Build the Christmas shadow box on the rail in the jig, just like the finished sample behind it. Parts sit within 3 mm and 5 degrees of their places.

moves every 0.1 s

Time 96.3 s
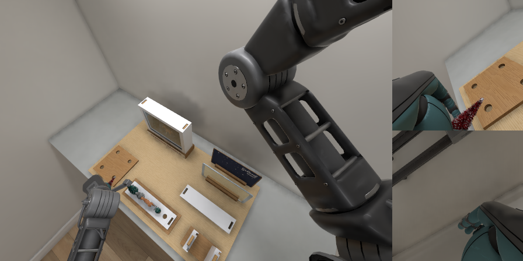C557 R532433298451465580520407470096t515488623i521606624m504606625r487607622e527548309 L413670289489599509580514441008t515469624i515437625m507455563r490457556e423639180 E464557

L517492469515495492500
L519492471515494492500
L522492474516494491500e510502459
L525492478516494491500e512501463
L527492482516494492500e516502467
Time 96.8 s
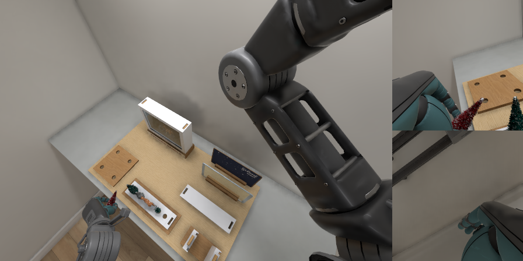C557 R532433298451465580520407471096t515488623i521606624m504606625r487607622e527548309 L424665275503593537588516455008t515469624i515437625m507455563r490457556e428641157 E464557

L530493486516494492500
L532493489515495492500
L534493491515495491500
L535493493516494491500
L536493493516494492500
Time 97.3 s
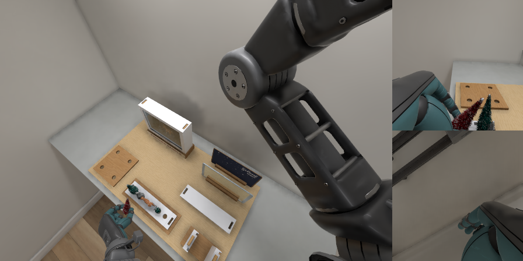C557 R532433298451464580520407470096t515488623i521606624m504606625r487607622e527548309 L442660270511577563594512469008t515469624i515437625m507455563r490457556e442643143 E464557

L536493493516494492500e533501481
L535493493516494492500e532499482
L535493493516494492500
L536496493516495491500
L536500494516495491500
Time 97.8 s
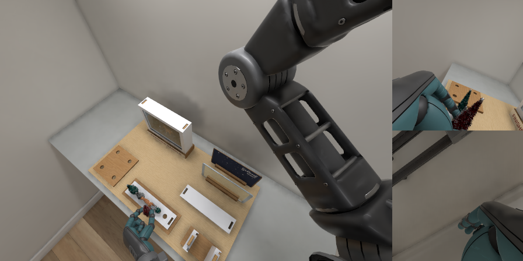C557 R532433298451465580520407470096t515488623i521606624m504606625r487607622e527549309 L461656266513553584598504482008t515469624i515437625m507455563r490457556e461643134 E464557

L529512495514495493500e526496490
L520528497509497496500e514498496
L510534499505499498500e505500500
L503528500e500501502
L500517500
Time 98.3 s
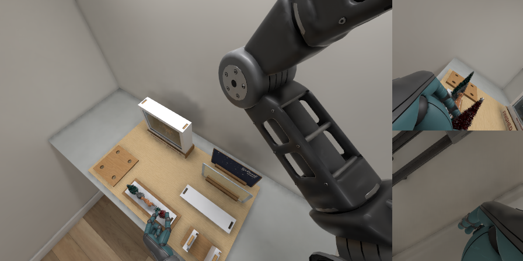C557 R532433298451465580520407470096t515488623i521606624m504606625r487607622e527548309 L471667265512539591599499487008t515469624i515437625m507455563r490457556e468642131 E464557

L498507500
L499502500
hold
hold
L500501500
L499503499
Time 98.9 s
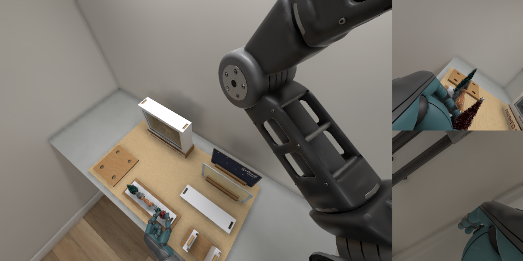C557 R532433298451464580520407470096t515488623i521606624m504606625r487607622e527548309 L471670265512539591599499487008t515469624i515437625m507455563r490457556e468642132 E464557

L499505499
L499506499
L499506500
L500506500
L500506500
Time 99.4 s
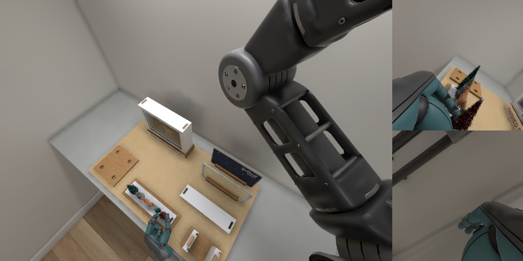C557 R532433298451464580520407470096t515488623i521606624m504606625r487607622e527548309 L470673265512539591599499487008t515469624i515437625m507455563r490457556e467642132 E464557

L500506500
L500506500
L500506500
L500505500
L500505500
